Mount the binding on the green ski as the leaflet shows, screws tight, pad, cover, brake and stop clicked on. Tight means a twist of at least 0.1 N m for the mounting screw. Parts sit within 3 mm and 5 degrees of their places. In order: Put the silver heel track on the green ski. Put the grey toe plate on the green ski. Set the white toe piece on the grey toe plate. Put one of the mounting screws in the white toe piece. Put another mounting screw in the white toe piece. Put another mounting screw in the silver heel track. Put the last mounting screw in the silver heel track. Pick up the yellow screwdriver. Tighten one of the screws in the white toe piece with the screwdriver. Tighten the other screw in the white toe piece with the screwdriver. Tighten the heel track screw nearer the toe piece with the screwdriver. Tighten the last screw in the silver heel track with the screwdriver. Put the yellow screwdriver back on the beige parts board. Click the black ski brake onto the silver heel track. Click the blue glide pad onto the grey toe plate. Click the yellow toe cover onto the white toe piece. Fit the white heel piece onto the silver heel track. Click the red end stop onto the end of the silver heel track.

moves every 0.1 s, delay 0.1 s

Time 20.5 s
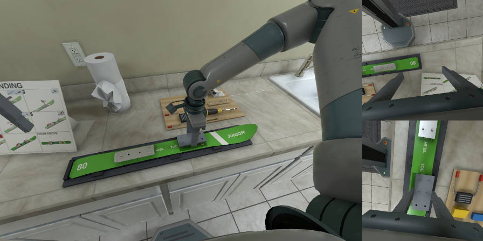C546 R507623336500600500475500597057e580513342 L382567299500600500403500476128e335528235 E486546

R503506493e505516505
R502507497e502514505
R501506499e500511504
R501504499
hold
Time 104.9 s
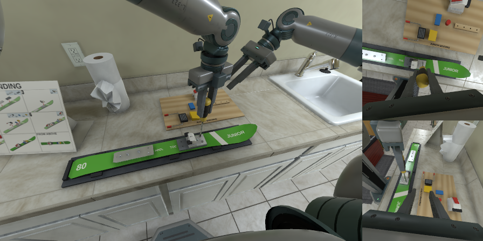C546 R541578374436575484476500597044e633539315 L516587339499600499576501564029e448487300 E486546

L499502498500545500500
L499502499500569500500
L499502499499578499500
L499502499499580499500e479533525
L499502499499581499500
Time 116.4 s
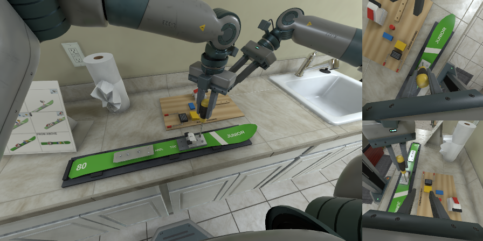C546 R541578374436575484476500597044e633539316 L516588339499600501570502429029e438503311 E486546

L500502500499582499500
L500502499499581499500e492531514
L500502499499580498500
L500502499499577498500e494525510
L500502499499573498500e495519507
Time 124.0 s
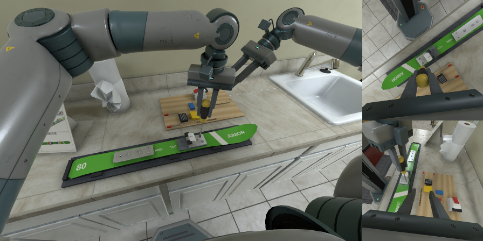C546 R541578374436575484476500597044e633539315 L517589339500600501402499521029e434524320 E486546

hold
L499496499
L499494498
L499490498
L499488498500498500500
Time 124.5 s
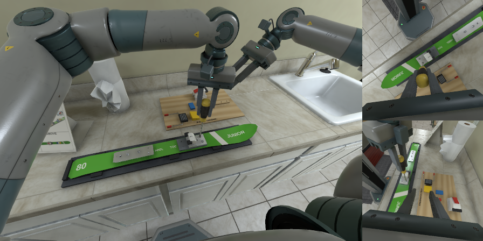C546 R541578374436575484476500597044e633539315 L517588339500600501402500520029e434523320 E486546

L499487498500493500500
L500488497500484500500
L500490496500467500500
L500492495500451500500e503483494
L500493495500439500500e503481493
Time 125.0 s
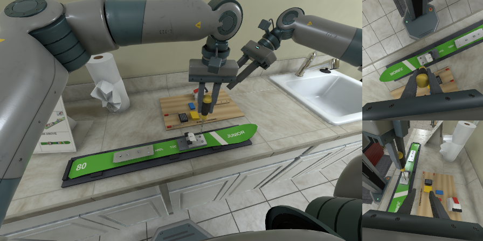C546 R541578374436575484476500597044e633539315 L517584339499600500400500497029e434520319 E486546

L500494495500435499500e503478492
L499495494500433499500
L499496495500433499500
L499497495500432500500
L500497494500432500500
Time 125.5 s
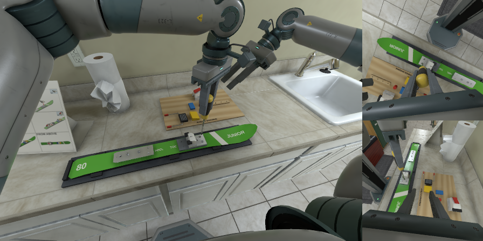C546 R541578374436575484476500597044e633539315 L517582337500600500441500419029e435511315 E486546

L501497494500432500500
L500498494501432500500e508476487
L500498495501432500500e509475486
L499498495501432500500e510474485
L500498495501432499500e511475485
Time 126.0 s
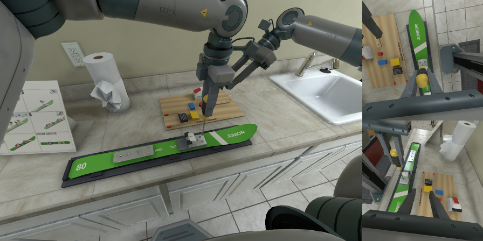C546 R541578374436575484476500597044e633539315 L517582336499600500532500405029e437502311 E486546

L500499495500432499500e512476484
L500500495500433499500
L500500495500433500500
L499501494500433500500
L499501494500432500500
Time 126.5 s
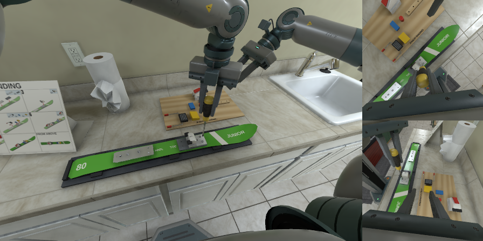C546 R541578374436575484476500597044e633539315 L518582334500600500596500471029e441491304 E486546

L499501495500432500500
L500502495500433500500e527478477
L500503495500436501500e528480477
L500503496500442501500e523486483
L500504496500456500500e512497495
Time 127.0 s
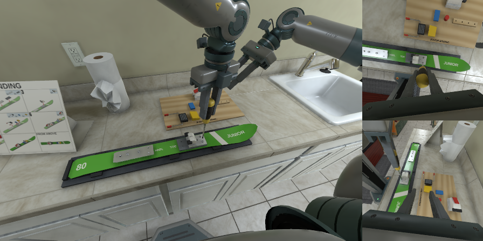C546 R541578374436575484476500597044e633539315 L518583333500600500580500560029e449481294 E486546

L499505497500472500500e505502501
L499505498500486500500e502504503
L498502498500494500500e503503503
L499500498
hold
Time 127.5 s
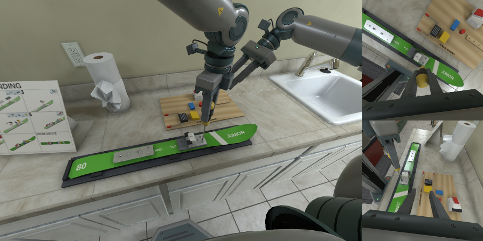C546 R541578374436575484476500597044e633539315 L518585332500600499556501583029e452480292 E486546

hold
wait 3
L498499499
hold
hold
L499500498
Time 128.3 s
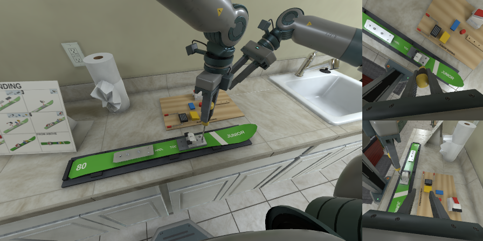C546 R541578374436575484476500597044e633539315 L518585332500600499556501583029e452480293 E486546

L500501498
L500504498501501500500
L499506499501502500500
L499506499501504500500
L499505499500510499500
L498503499500529500500
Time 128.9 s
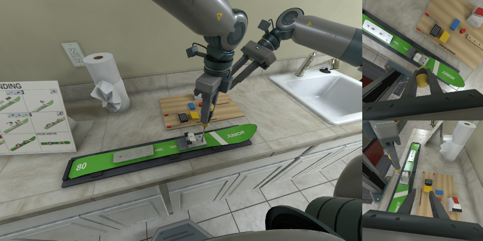C546 R541578374436575484476500597044e633539316 L518587332500600500558500582029e452480293 E486546

L498503498500551500500
L498503498500567501500
L498503499500575501500
L497503499500577501500
L497503499500577500500
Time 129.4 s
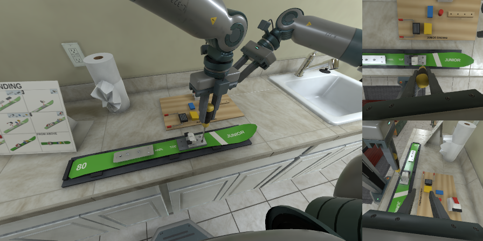C546 R541578374436575484476500597044e633539316 L518587332500600501596500530029e446487300 E486546

L497502499500577500500
L498502499500577501500
L498502499500578501500e489533521
L498502499499578501500
L498502499499578501500
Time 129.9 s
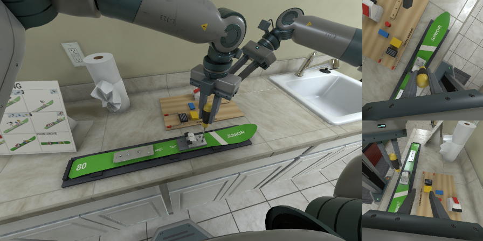C546 R541578374436575484476500597044e633539316 L518588332500600501571501430029e438499309 E486546

L498502499499578501500
L498502499500577501500e495530514
L498502499500577501500
L498502499500577501500
L498502499500578501500
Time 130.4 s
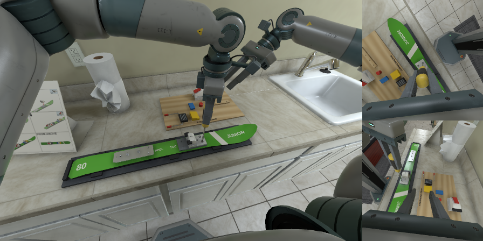C546 R541578374436575484476500597044e633539315 L518588332500600501472501404029e434510315 E486546

L499502499500578501500e500526510
L499502499500578501500
L499502499500578501500
L499502498500578501500
L499502498500577501500
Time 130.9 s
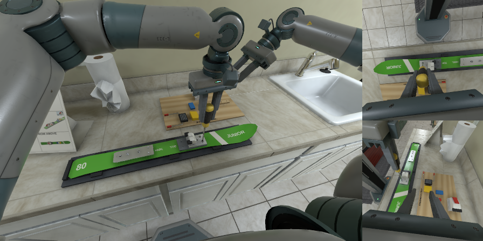C546 R541578374436575484476500597044e633539316 L518587332501600501402501480029e433520319 E486546

L499502498500573501500e504519506
L498502498500554501500
hold
hold
hold
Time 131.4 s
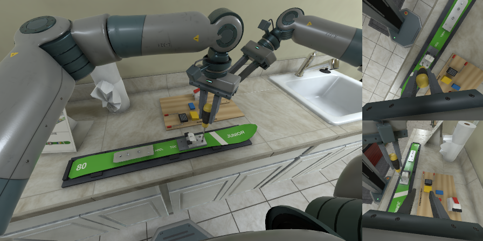C546 R541578374436575484476500597044e633539315 L518588332501600500422501563029e433527321 E486546

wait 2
L499499498500501501500
L499496498500497501500
L498495498500477501500
L498494498500454501500
L498495498500435501500
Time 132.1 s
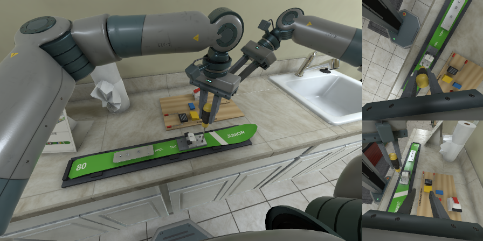C546 R541578374436575484476500597044e633539315 L518587332501600500421501561029e433526321 E486546

L499496498500428500500e503480494
L499498499500425500500e502479493
L499498499500424499500
L499499499500423499500
L499498499500422499500
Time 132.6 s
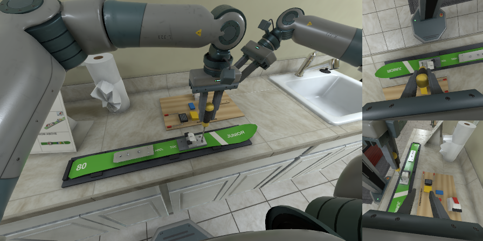C546 R541578374436575484476500597044e633539315 L518586332500600500405500469029e434518318 E486546

L499498498500421500500e505476490
L499499498500420500500
L499499498500420500500
L499499498501420500500
L499498498501420500500e510472485
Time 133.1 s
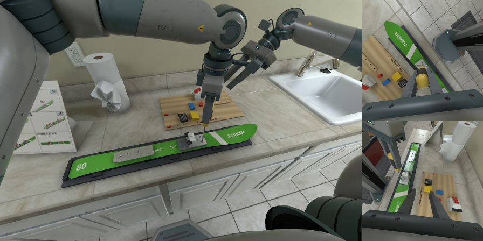C546 R541578374436575484476500597044e633539315 L518586332500600500485500401029e435508314 E486546

L499498498501420500500
L499498499500420499500
L499499498500420499500e515471481
L499499499500420499500
L499499498500420500500
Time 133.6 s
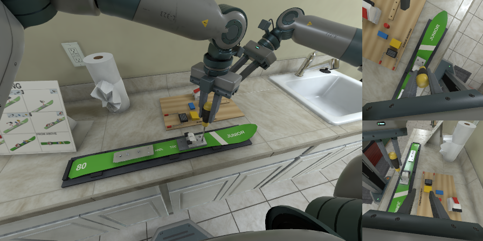C546 R541578374436575484476500597044e633539315 L517586332500600500583500444029e439496307 E486546

L500498499500420500500
L500498499500420500500
L500501499500424500500
L499504499500429500500
L499506499500446500500e518491489
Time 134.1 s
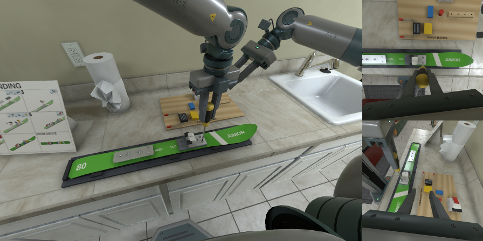C546 R541578374436575484476500597044e633539315 L518586332500600500587500549029e447484298 E486546

L499504499501489501500e501507506
L498502498500532501500e486521521
L498501498500564501500
L497501499499576500500
L497501499499580500500
